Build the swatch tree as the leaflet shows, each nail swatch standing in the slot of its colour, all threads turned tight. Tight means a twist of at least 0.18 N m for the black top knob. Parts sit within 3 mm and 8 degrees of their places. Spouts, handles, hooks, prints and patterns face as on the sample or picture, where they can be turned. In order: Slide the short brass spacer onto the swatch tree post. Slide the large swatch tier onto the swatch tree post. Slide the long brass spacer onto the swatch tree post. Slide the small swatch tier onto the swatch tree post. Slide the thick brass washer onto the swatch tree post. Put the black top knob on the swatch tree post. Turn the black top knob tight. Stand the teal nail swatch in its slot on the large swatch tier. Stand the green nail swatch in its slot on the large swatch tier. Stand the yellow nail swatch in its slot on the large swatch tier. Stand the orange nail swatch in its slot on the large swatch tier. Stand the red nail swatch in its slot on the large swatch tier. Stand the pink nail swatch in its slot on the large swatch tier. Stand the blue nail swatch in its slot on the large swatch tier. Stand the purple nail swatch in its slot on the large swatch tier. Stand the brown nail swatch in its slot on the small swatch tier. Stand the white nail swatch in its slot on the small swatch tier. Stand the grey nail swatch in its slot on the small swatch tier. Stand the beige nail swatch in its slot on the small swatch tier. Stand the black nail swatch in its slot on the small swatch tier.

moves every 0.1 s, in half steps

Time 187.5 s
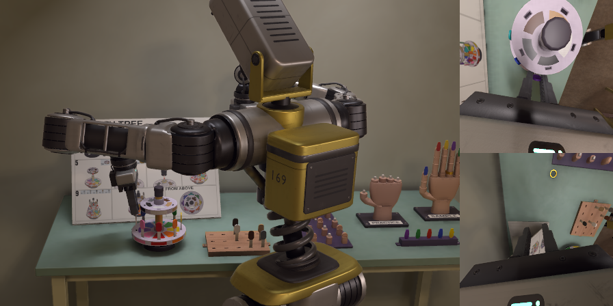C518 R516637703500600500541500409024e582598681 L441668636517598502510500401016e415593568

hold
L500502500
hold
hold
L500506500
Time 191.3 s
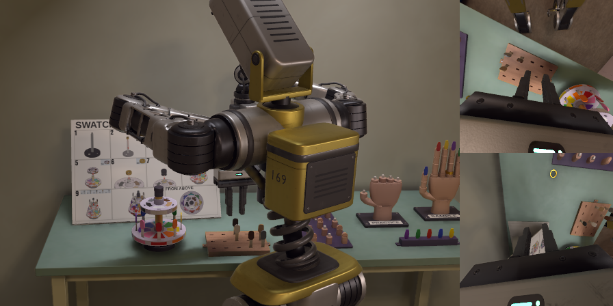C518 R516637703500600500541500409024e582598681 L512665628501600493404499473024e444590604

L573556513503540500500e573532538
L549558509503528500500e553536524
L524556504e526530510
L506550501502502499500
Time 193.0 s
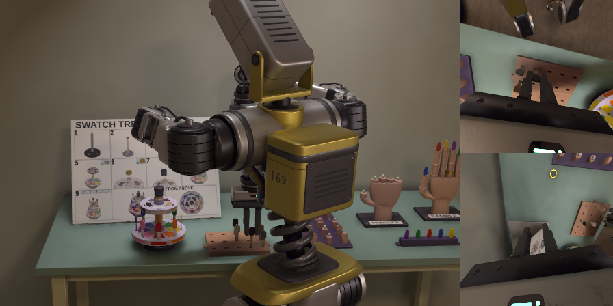C518 R516637703500600500541500409024e582598681 L521677629500600495401500489016e456599610

L494428502500494500500
L483420504500480500500
L468426508500462500500
L458442512500448500500e459462479
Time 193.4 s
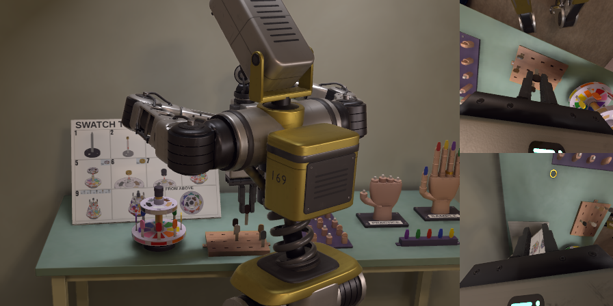C518 R516637703500600500541500409024e582598681 L516661631502600496405500470016e451590608

L452464514499440498500e461474478
L449478514497436500500e458484475
L447484515498434501500e460486473
L447484515500434500500
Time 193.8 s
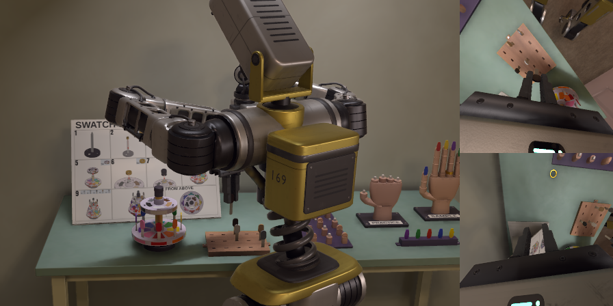C518 R516637703500600500541500409024e582598681 L505656634504600496430500429016e442586603

L447482515500436500500
L447482515500436500500
L449482516500434500500
L447482515498434501500
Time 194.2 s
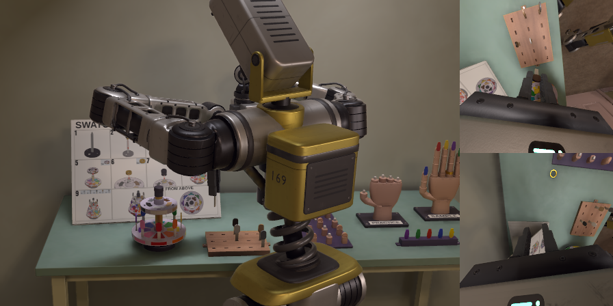C518 R516637703500600500541500409024e582598681 L494652637506600499471500404016e434584597

L447484515498436501500e477480475
L447484515500436500500
L446482516501436502500
L447482515500434500500
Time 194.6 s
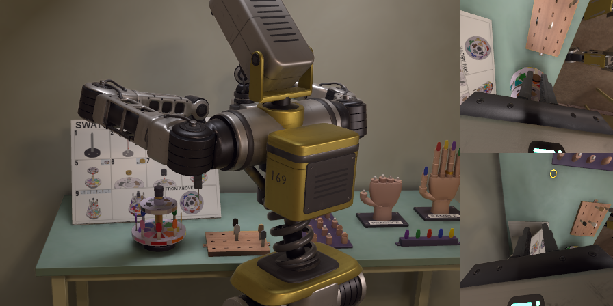C518 R516637703500600500541500409024e582598681 L482648640505600501519500402016e429581591

L447482515500434500500
L447482515500436500500
L446482516500436500500e486486480
L447484515500436500500e488482479
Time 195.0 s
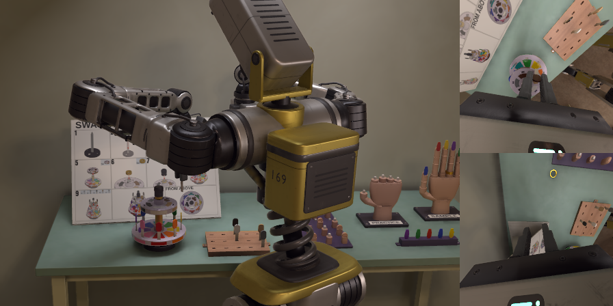C518 R516637703500600500541500409024e582598681 L471644644504600503563500422016e425579586

L452484514500440500500
L458496512500448500500
L466516510500462500500
L479532507498476501500
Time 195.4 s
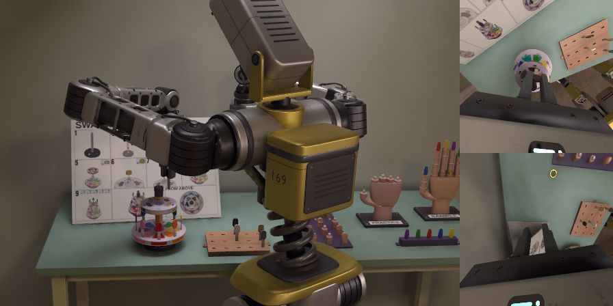C518 R516637703500600500541500409024e582598681 L462646646503600504585500448016e424578583

L494536502
L500526500501498502500
L500512500
hold
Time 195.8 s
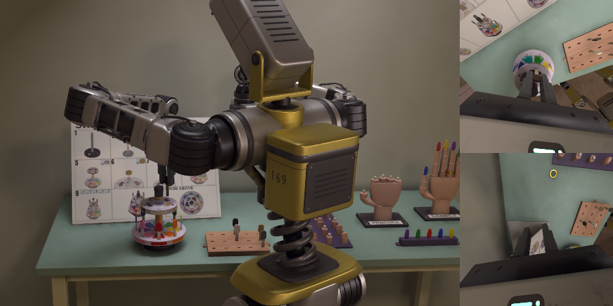C518 R516637703500600500541500409024e582598681 L462650646502600505587500450016e423580584

hold
L500506500
L500512500501500502500
L500516500
L500514500
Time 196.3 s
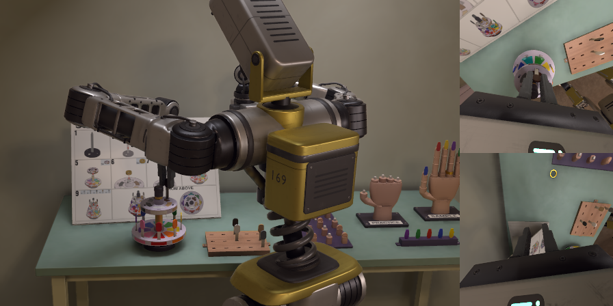C518 R516637703500600500541500409024e582598681 L462652646502600505587501450016e423581584

L500514500
L500512500
L500508500
hold
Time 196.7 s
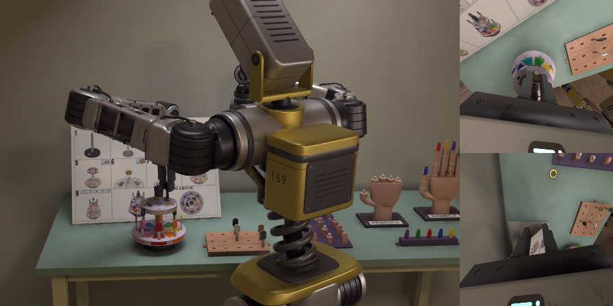C518 R516637703500600500541500409024e582598681 L462654646502600505587501450016e423583584

hold
L499504498498500501508
hold
L500498500500500500500
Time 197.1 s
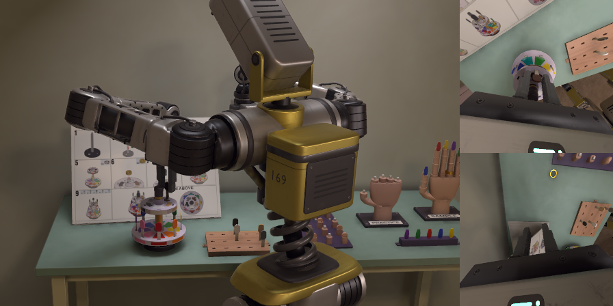C518 R516637703500600500541500409024e582598681 L462655646501600505587502450024e424583584

L500478500
L503458500e499472493
L514452499502496499500
L530460496502490499500
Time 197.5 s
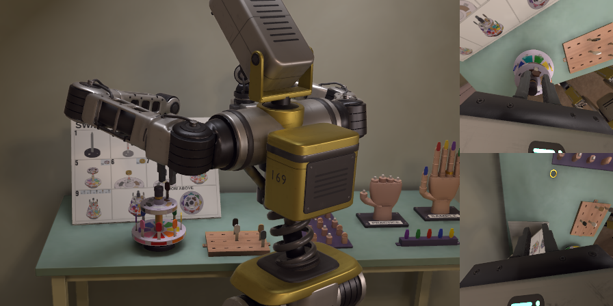C518 R516637703500600500541500409024e582598681 L463648646502600506587501451024e424578584

L553492492503480497500
L575524487503472497500
L588544484505468496500
L594548485507466496500
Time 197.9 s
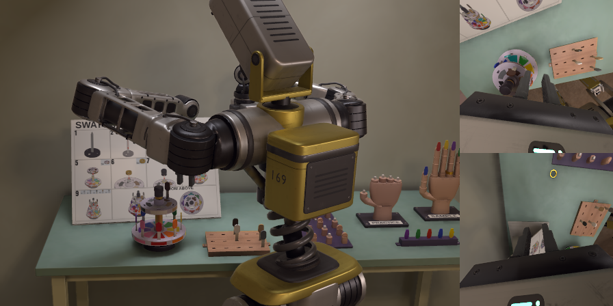C518 R516637703500600500541500409024e582598681 L478651643502600509595501468024e428579589

L594550485507466496500e542514548
L594550485506466498500
L594550485506464498500
L591550485506466498500
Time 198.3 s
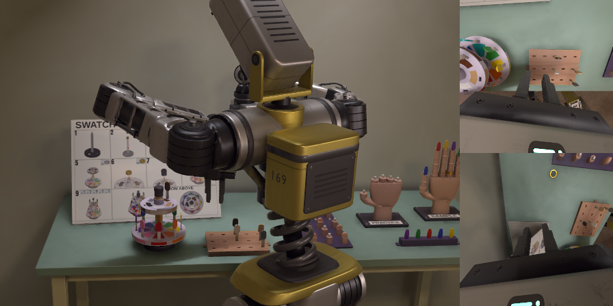C518 R516637703500600500541500409024e582598681 L498661640500599514600501493024e438583600

L579556486506470498500
L562562490504476499500
L535562495503486500500
L512554498
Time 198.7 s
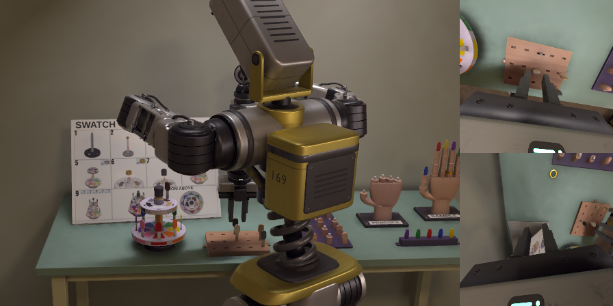C518 R516637703500600500541500409024e582598681 L511674638498599517599500510024e449592607

L502544499e508520504
L500534500502500499500
L500518500
hold
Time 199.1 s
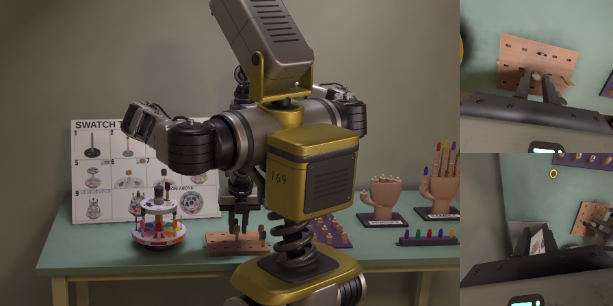C518 R516637703500600500541500409024e582598681 L512681638498598517599500511024e451596608

hold
L498500501
L498500501500500500490
hold
hold
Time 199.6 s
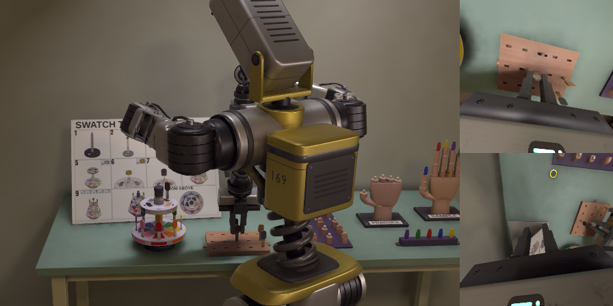C518 R516637703500600500541500409024e582598681 L511681638498598518599500511016e451596608

hold
L500496500
L500482500
L499462498
L490442498
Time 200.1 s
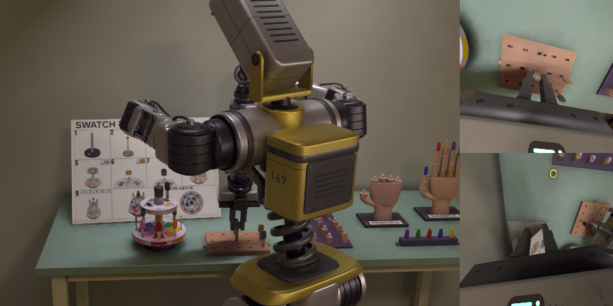C518 R516637703500600500541500409024e582598681 L511677638498598518599500511016e450594608

L475428495
L448428491
L426436486e434448451
L414442483e429450439
